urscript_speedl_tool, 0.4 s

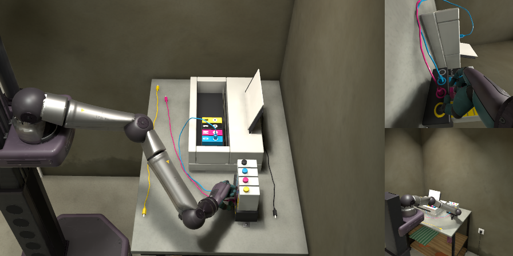R 150 1387 953, 73 66 20, 5 -34 94, 14, tips 17 26 106, 17 68 108, 6 43 74, -10 40 66, -22 39 64. Base. Camera 1448, 0 73 69, 100 0 0

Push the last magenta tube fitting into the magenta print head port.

speedl(in_tool([-0.007, 0.069, -0.206, 0.47, 0.27, 0.39]), a=5)
rq_move(217)
set_thumb([0.000, 0.000, 0.000])
set_index([0.000, 0.000, 0.000])
set_middle([0.000, 0.000, 0.000])
set_ring([0.000, 0.000, 0.000])
set_little([0.003, 0.000, -0.010])
set_base([0.000, 0.000, 0.000])
